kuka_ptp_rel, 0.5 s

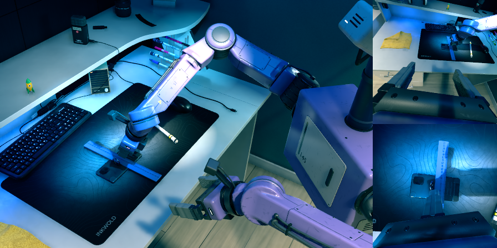R joints 120 43 40 94 63 72 58, 600 -341 75, 30 -30 -90, -49 -86 13, 0. L joints 145 54 50 128 97 28 10, 481 56 290, 49 -66 -57, -80 -60 1, 94. Torso joints 651. Camera 661 641 997, -21 -75 -63, -97 23 4

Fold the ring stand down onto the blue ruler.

R: PTP_REL {A1 -4.15, A2 -3.88, A3 0.46, A4 -7.14, A5 1.94, A6 -2.85, A7 -10.06}
L: PTP_REL {A1 0.09, A2 0.06, A3 -0.04, A4 0.09, A5 -0.08, A6 0.01, A7 0.09}
